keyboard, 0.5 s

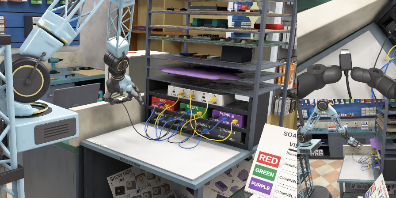R -120 401 1659, 3 79 61, 96 -19 19, 12, tips 0 -19 158, 30 95 176, 0 17 161, -30 94 176. Base. Camera 579, 1 23 97, 100 -3 0

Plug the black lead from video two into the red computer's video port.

> d54 r1 w61 i4 e18 l2 x12
